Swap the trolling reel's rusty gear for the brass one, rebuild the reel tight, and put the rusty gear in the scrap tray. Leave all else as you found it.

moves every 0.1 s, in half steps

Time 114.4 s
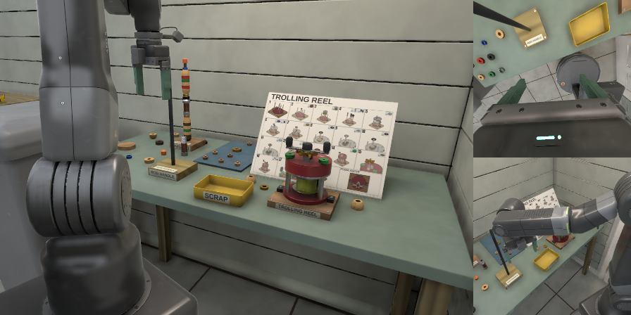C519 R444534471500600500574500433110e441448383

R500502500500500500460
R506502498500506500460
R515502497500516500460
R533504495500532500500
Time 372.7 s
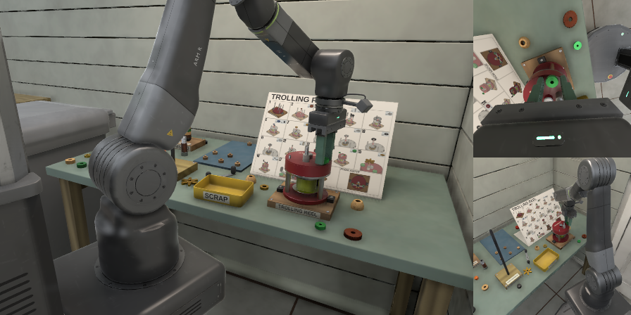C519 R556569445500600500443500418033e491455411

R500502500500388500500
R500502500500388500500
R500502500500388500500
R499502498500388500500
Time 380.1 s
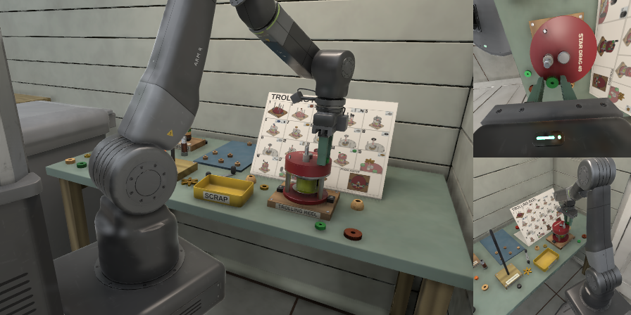C519 R556570445499600500547500588033e491455411

R500500500502480499500
R499500498500540500500
R500500500500588500500
R500500500500608500500
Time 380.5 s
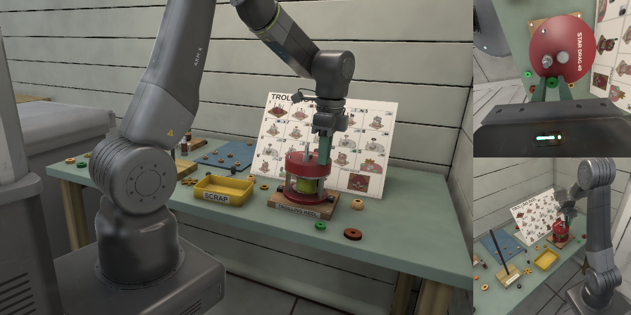C519 R556570445500600500558500582023e491455411

R499500498500612500500
R499500498500614500500
R499500498500614500500
R499500498500612500500
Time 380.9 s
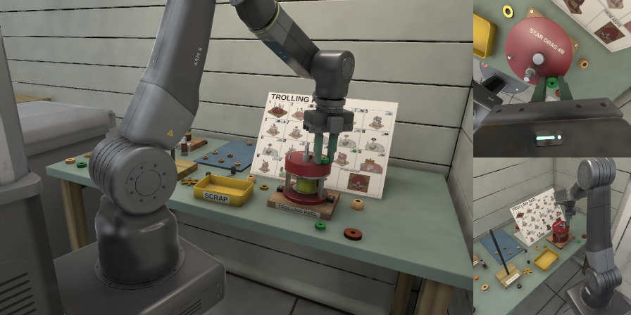C519 R556570445500600500599500511023e491455411

R499500498500612500500
R499500498500612500500
R497500499500612500500
R497500499500612500500
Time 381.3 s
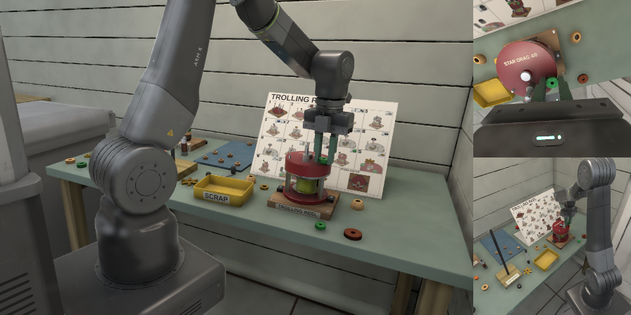C519 R557570445501600500581500441023e491455411

R497500499501612502500
R497500499501612502500
R497500499501614502500
R497500499501614502500
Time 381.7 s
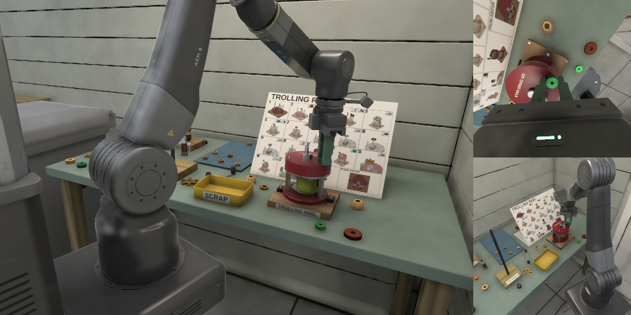C519 R557570445500600500499500400023e491455411

R497500499500612500500
R497500499500612500500
R497500499502612499500
R498500501502612499500
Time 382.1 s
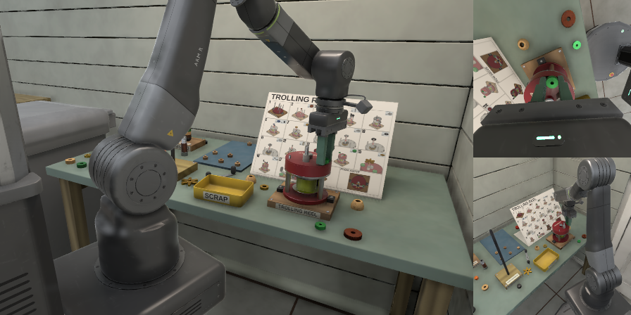C519 R556570445500600500424500435023e491455411

R498500501502614499500
R498500501502614499500
R498500501502612499500
R498500501502612499500
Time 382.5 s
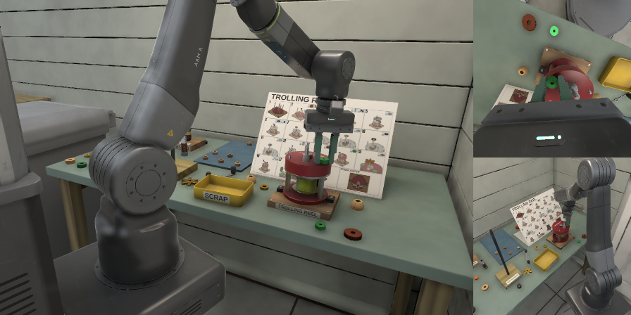C519 R556570445500600500401500513023e491455411

R498500501502604499510
R498500501500566500509
R498500501500524500500
hold
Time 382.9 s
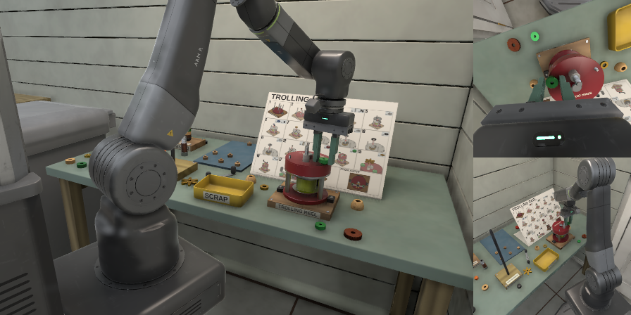C519 R556570445499600500420500560029e491455411

hold
hold
hold
hold
R500502500500454500500
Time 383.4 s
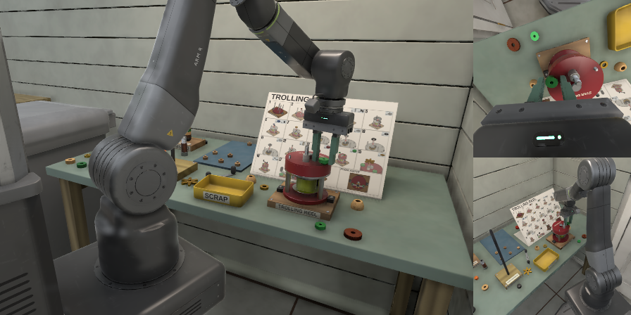C519 R556570445500600500420500560032e491455411

R500502500500406500500
R499502498500390500500
R499502498500388500500
R500500500500388500500
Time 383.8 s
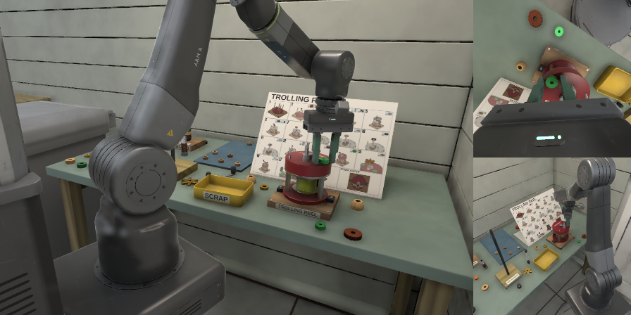C519 R556570445500600500403500477032e491455411

R500500500500388500500
R499502498500388500500
R499502498500388500500
R500502500500388500500
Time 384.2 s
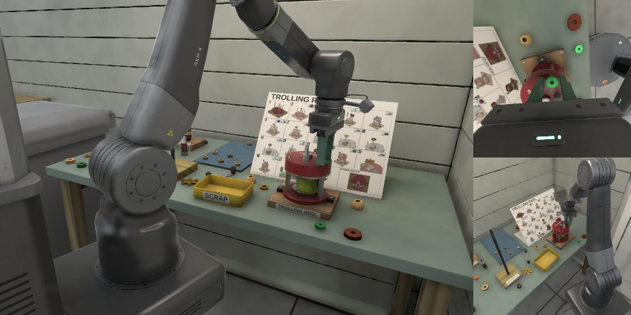C519 R556570445500600500452500412032e491455411

R500502500500388500500
R499502498500388500500
R499500498500390500500
R498500501500390500500
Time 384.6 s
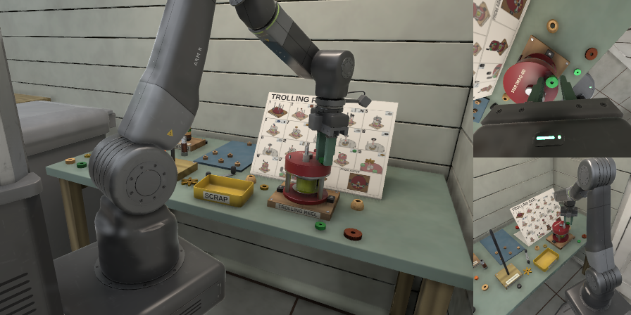C519 R556570445500600500533500406032e491455411

R498502501500388500500
R499502498500388500500
R499502498498388501500
R500502500500388500500
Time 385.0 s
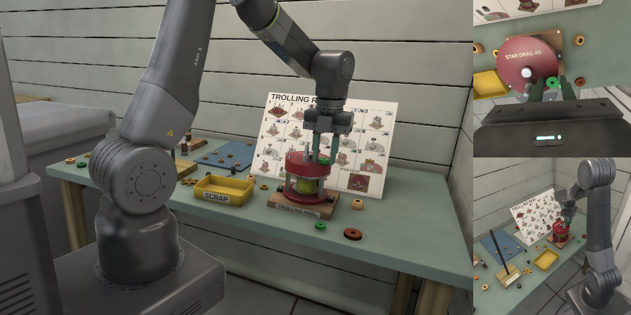C519 R556570445500600500593500462032e491455411

R500502500500388500500
R499500498500388500500
R500502500500388500500
R500502500500388500500
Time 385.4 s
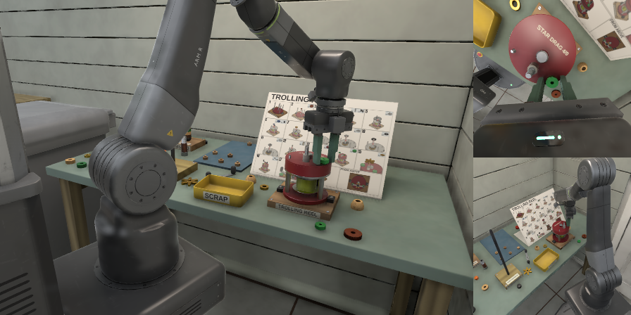C519 R556570445500600500594500534032e491455411

R499502498500388500500
R497500499500388500500
R500500500502396499468
R500502500502432499500
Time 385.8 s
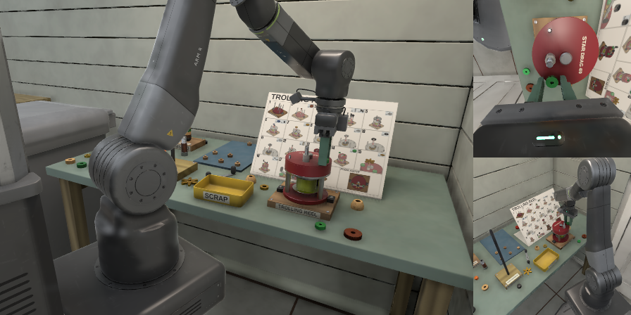C519 R556570445500600500533500594032e491455411

R499502498500480500500
R497502499500540500500
R497502499500588500500
R497502499500610500500
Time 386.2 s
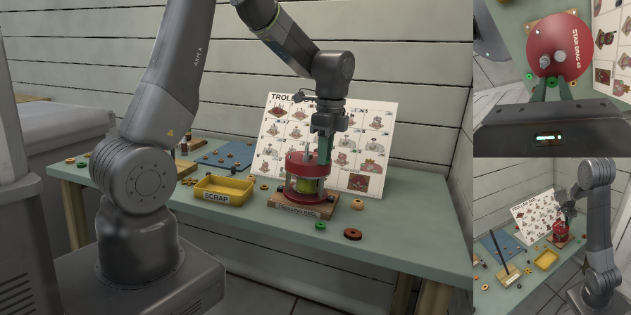C519 R556570445500600500566500575024e491455411

R499502498500614500500
R499502498500612500500
R500502500500612500500
R498502501500612500500
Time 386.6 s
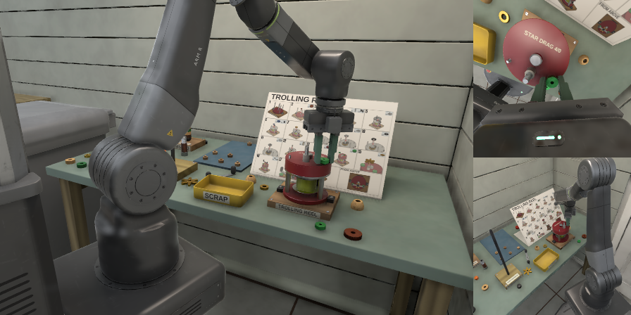C519 R556570445500600500600500501024e491455411

R498502501500612500500
R498502501500614500500
R500502500500614500500
R500502500500612500500
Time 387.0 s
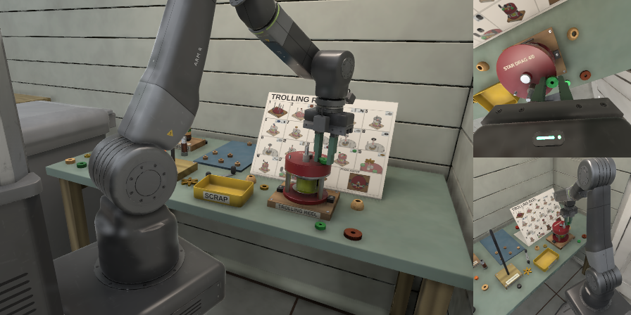C519 R556570445500600500566500425024e491455411

R500502500500612500500
R500502500500612500500
R500502500500612500500
R500502500500612500500
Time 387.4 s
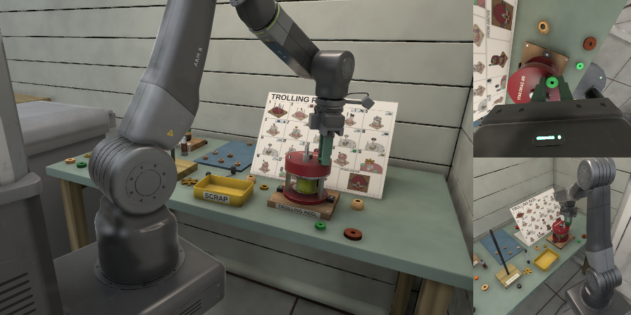C519 R556570445500600500488500401024e491455411

R500502500500612500500
R500502500500614500500
R499502498500614500500
R499502498502612499500
